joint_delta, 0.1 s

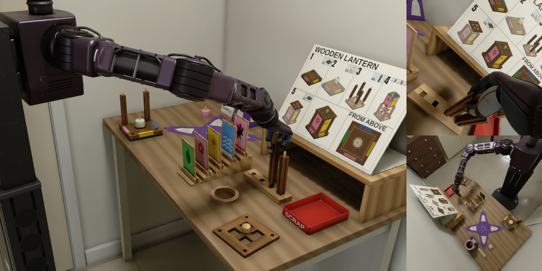R joints 82 65 -107 78 -113 32 -141, 558 -407 953, 0 0 -100, 99 -14 0, 15, tips 12 25 105, 21 52 106, 6 53 105, -8 34 51, -17 32 46. Torso joints 761. Base. Camera -300 -1135 1512, 56 71 -42, 79 -62 1

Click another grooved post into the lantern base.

R568529503539571552404486t502519494i498490497m499493496r500500500l500501501 B500500500
